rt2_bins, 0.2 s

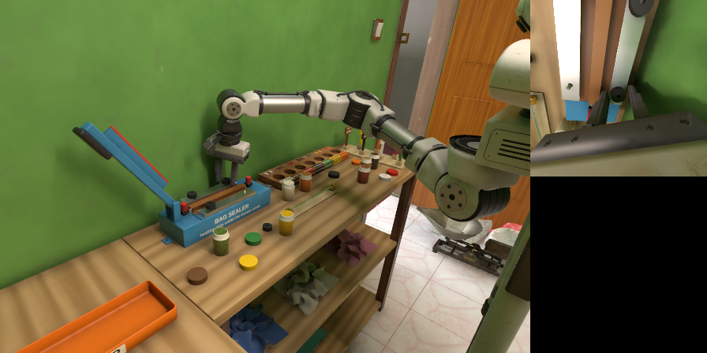R 807 184 85, 13 -2 -99, 89 43 11, 34. Base. Camera 149 743 495, 61 -67 -42, -73 -68 4

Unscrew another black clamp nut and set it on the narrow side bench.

0 128 128 127 138 128 47 206 128 128 128
